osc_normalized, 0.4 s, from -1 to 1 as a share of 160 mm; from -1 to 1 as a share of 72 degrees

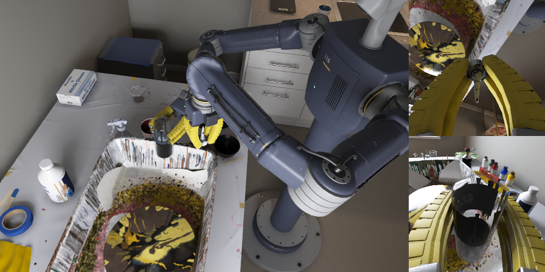R 684 -53 317, 81 57 -15, 58 -82 1, 60. L 584 99 429, 1 0 -100, -99 -17 -1, 18. Camera 774 647 1105, -22 -62 -75, -96 29 4

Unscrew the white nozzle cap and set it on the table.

[0.164, 0.234, 0.024, -0.019, -0.009, 0.002, 0.06, -0.272, 0.501, -0.061, 0.000, 0.000, -0.233, 0.79]
